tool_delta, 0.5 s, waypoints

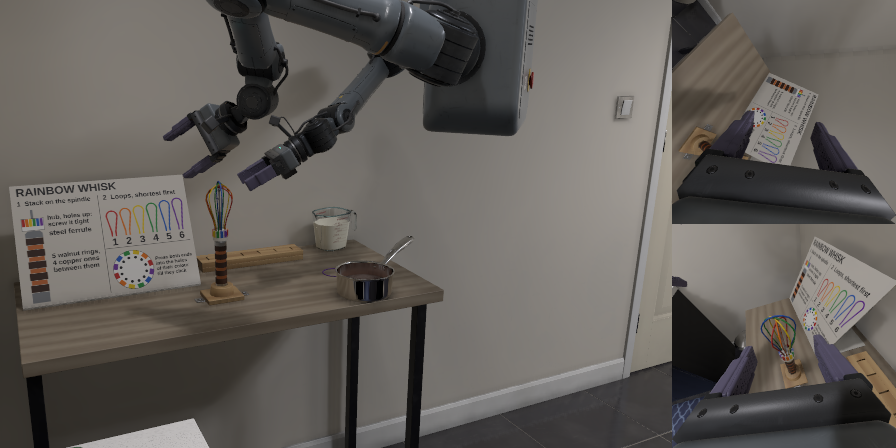R -207 326 1582, -82 49 -28, -32 1 95, 80. L -318 233 1381, -80 57 19, -49 -80 34, 80. Base. Camera 617, 0 26 96, 100 -2 0

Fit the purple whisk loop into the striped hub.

R377536459482439522500 L500500500500500500500 B500500500
